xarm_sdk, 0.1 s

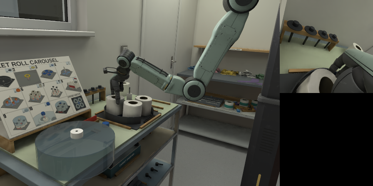R 612 129 988, 0 0 -100, 80 -59 -1, 61, tips 19 2 149, 20 110 151, 8 54 76, -14 51 67. Base. Camera -119 988 1342, 53 -80 -27, -82 -56 5
arm.set_servo_cartesian([612.3, 129.4, 987.7, -179.7, -0.1, 53.6])
arm.set_gripper_position(449)
arm.move_thumb(19.4, 2.4, 149.5)
arm.move_index(19.6, 110.3, 150.7)
arm.move_middle(7.9, 54.4, 75.7)
arm.move_ring(-13.6, 51.4, 67.5)
base.move(0.0, 0.0, 0.0)

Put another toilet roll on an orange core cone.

arm.set_servo_cartesian([611.0, 129.0, 981.6, -179.7, -0.2, 53.5])
arm.set_gripper_position(340)
arm.move_thumb(19.5, 8.1, 150.0)
arm.move_index(19.8, 104.8, 151.3)
arm.move_middle(8.0, 53.6, 76.4)
arm.move_ring(-13.6, 50.6, 68.0)
base.move(0.2, 0.0, 0.0)
